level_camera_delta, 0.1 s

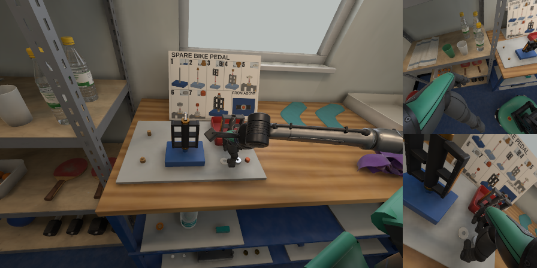R 116 414 394, 0 100 -1, -10 1 99, 26, tips 16 18 106, 16 75 108, 6 44 74, -10 40 66, -21 39 59. L -463 79 47, 40 91 -14, 33 -29 -90, 96, tips 15 12 123, 21 -106 124, 4 -106 125, -13 -107 122, -28 -104 102. Base. Head -28 32. Camera 1288, 4 63 78, 100 -7 0

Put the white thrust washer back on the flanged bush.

R500504500500501501501t500500501i499500500m500500500l500500500 L500500500 B500500500
